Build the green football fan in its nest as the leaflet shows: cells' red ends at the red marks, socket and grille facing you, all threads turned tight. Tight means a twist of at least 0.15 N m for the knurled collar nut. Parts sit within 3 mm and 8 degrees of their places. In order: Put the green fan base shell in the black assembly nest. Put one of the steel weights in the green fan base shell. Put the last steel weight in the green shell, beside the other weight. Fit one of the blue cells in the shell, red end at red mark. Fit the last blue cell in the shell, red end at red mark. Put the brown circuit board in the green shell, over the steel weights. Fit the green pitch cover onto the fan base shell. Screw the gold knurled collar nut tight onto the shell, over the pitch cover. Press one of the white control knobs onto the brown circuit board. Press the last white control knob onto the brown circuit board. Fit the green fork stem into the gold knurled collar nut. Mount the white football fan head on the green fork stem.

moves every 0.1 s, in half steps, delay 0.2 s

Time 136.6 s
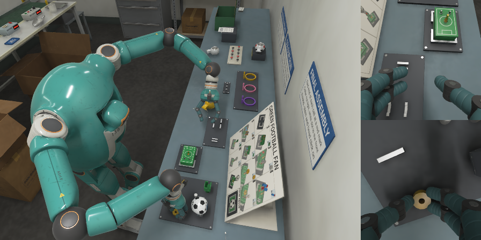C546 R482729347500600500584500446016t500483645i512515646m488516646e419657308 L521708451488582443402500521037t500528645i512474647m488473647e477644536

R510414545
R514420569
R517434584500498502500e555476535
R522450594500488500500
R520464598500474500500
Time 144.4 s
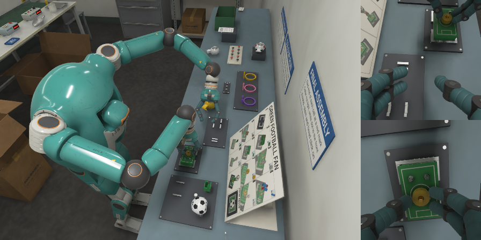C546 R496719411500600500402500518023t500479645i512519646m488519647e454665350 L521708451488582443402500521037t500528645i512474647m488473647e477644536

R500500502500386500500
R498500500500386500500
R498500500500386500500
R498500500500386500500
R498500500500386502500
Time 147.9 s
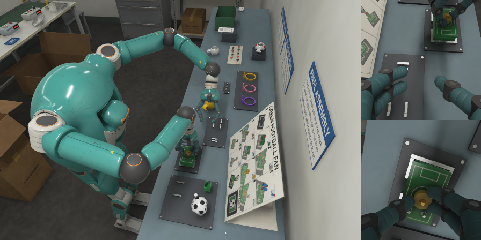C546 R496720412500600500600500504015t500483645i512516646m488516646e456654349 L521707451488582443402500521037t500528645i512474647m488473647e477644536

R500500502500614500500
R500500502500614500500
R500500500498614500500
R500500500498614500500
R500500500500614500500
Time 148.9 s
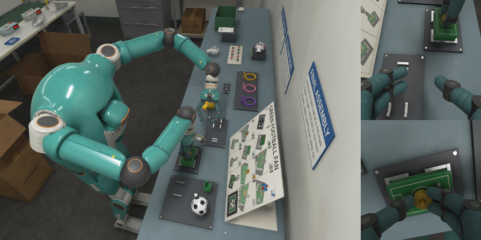C546 R497720412500600500450500413015t500483645i512516646m488516646e455660350 L521708451488582443402500521037t500528645i512474647m488473647e477644536

R498500500498614500500
R498500500500614500500
R498500500500614500500
R498500500500614500500
R498500500500612500500e495524505
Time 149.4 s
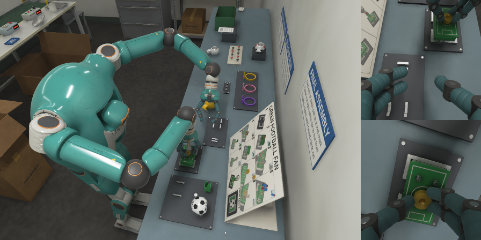C546 R497720411500600500400500502015t500483645i512515646m488516646e454665350 L521708451488582443402500521037t500528645i512474647m488473647e477644536

R498500500500614500500
R498500500500614500500
R498500500500614500500
R498500500500610500500
R498500500500604500500
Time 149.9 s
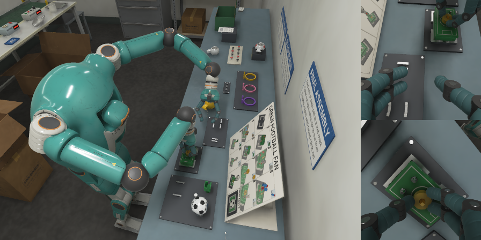C546 R496720411500600500453500588015t500483645i512515646m488516646e453670351 L521708451488582443402500521037t500528645i512474647m488473647e477644536

R500500502500580500500
R500500502500538500500
R500500500500510500500
hold
hold
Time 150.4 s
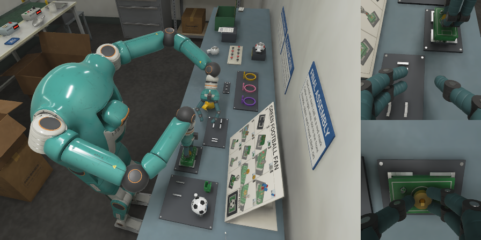C546 R496721411500600500518500598015t500483645i512515646m488516646e452674352 L521707451488582443402500521037t500528645i512474647m488473647e477644536

R500496500t500507497i500495498m500494498
R500492500500492500500t500501500i500499500m500499500
R500490500500458500500t500498500i500501500m500502500
R500492500500422500500t500498500i500502500m500502500
R502496500500400500500
R502498500500390500500i500502500m500502500
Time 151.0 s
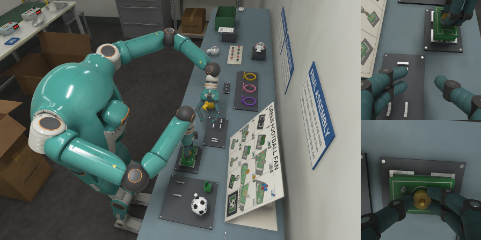C546 R496719411500600500504500600018t500482645i512517646m488517647e452673352 L521708451488582443402500521037t500528645i512474647m488473647e477644536

R502500500500386500500t500499500i500502500m500502500
R502500502500386500500
R500500502500384500500
R500500500500386500500t500499501e504488499
R500500500500386500500
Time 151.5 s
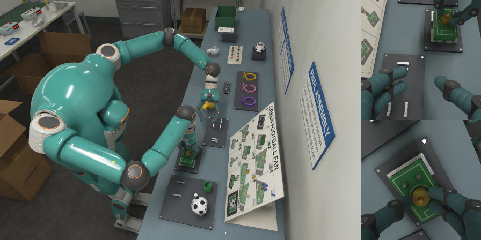C546 R496719411500600500418500557022t500480645i512519646m488519647e454667351 L521708451488582443402500521037t500528645i512474647m488473647e477644536

R500500502500386500500i500501500
R500500502500386500500
R498500502500386500500
R498500500500386500500
R500500500500386500500
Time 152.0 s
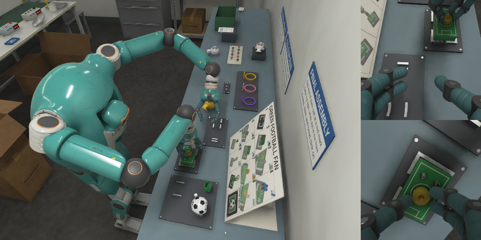C546 R497719412500600500410500457024t500479646i512520646m488520647e455663350 L521707451488582443402500521037t500528645i512474647m488473647e477644536

R500500500500386500500
R498500500500386500500
R498500500500386502500
R498500498500384502500
R500500498500386500500
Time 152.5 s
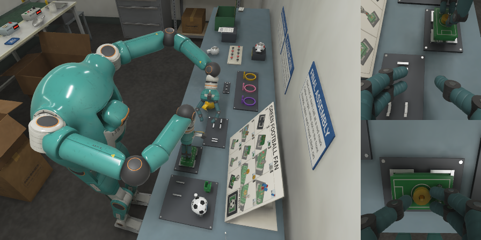C546 R496719412501600500494500400024t500479646i512520646m488520647e455659350 L521708451488582443402500521037t500528645i512474647m488473647e477644536

R500500500502388500500
R498500500502386500500
R498500498500386500500
R500500498500386500500
R502500498500386500500
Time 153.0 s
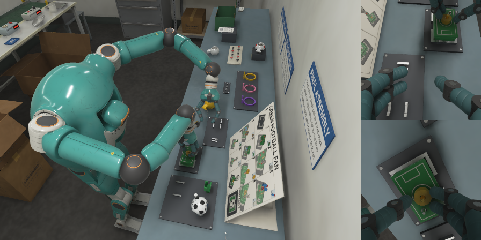C546 R496719412500600500585500447024t500479646i512520646m488520647e456656349 L521708451488582443402500521037t500528645i512474647m488473647e477644536

R500502498500392500500
R500504500500404500500
R500508500500442500500
R500508500500478500500
R500506500
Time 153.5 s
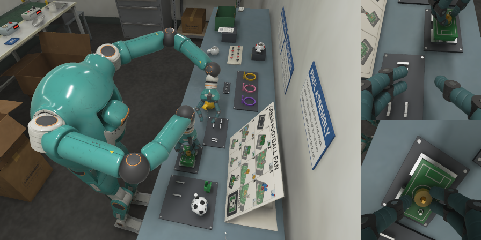C546 R496719411500600500590499543024t500479646i512520646m488520647e456654349 L521708451488582443402500521037t500528645i512474647m488473647e477644536

hold
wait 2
Rt500506500i500496501m500495500
hold
Rt500506500i500496500m500495500
Rt500501499m500500499
